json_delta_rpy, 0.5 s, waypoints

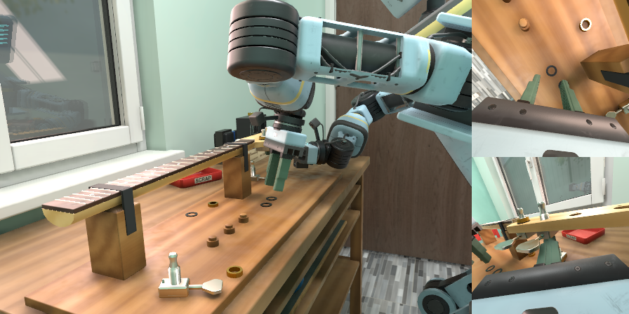R 535 80 98, 71 70 11, 70 -72 1, 0. L 416 266 65, 17 21 -96, 80 -60 1, 40. Base. Camera 8 975 286, 57 -80 -19, -82 -58 -5

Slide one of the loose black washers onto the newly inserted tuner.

{"right": {"position": {"x": -0.4, "y": 0.1, "z": 2.5}, "rotation": {"roll": 0.4, "pitch": -0.5, "yaw": 0.0}}, "left": {"position": {"x": 15.2, "y": 18.9, "z": -38.1}}}
